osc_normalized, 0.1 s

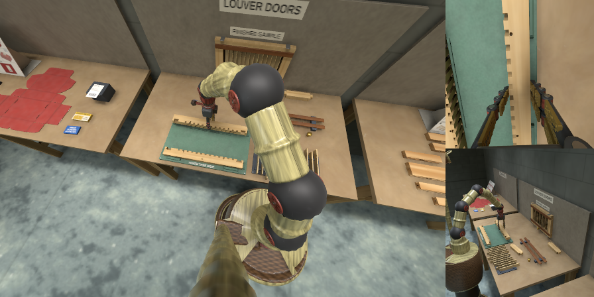R 530 379 64, 0 3 -100, 100 1 0, 47. Base. Head 11 66. Camera 37 208 846, 40 7 -92, 19 -98 0

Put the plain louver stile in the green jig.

[0.004, -0.001, -0.018, 0.001, -0.010, -0.014, 0.43, 0.000, 0.000, 0.000, 0.000, 0.000]
